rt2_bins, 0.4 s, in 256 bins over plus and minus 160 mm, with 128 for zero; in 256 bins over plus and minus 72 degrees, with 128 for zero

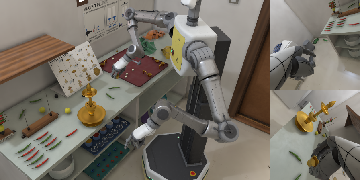R 465 -230 172, 19 -32 -93, 85 52 0, 25, tips 16 31 133, 26 72 135, 7 74 135, -11 47 60. L 426 496 232, -5 3 -100, -98 -18 4, 0, tips 27 -85 102, 31 -119 131, 6 -43 70, -11 -41 64. Base. Camera 601 1301 1189, -14 -79 -60, -99 16 2

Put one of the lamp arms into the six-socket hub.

0 148 214 134 127 128 164 230 128 127 128 128 128 128 128 128 128 128 128 128 128 128 128 128 128 128 255 128 128 128 128 128 128 128 128 128 128 128 128 128 128 128
